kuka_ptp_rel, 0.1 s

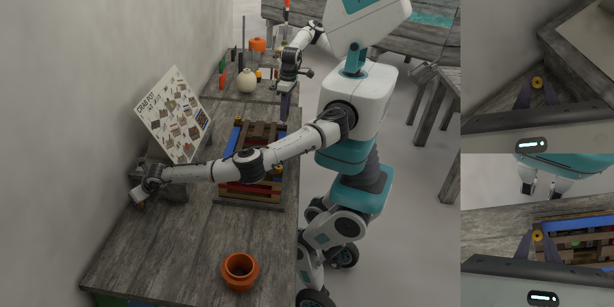R joints 113 13 -90 112 -67 87 -88, 308 7 212, 0 0 -100, -11 99 0, 28. L joints 75 64 -92 48 116 -43 -36, 619 587 28, 57 -9 -82, -16 -99 0, 27. Torso joints 316. Base. Camera -157 1178 900, 43 -69 -58, -85 -53 -1

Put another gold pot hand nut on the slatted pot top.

R: PTP_REL {A1 0.01, A2 -0.08, A3 -0.02, A4 0.05, A5 -0.03, A6 -0.04, A7 0.11}
R: GRIP(14.9)
L: PTP_REL {A1 2.94, A2 4.49, A3 -1.21, A4 6.54, A5 -2.98, A6 -0.50, A7 3.47}
L: GRIP(15.1)
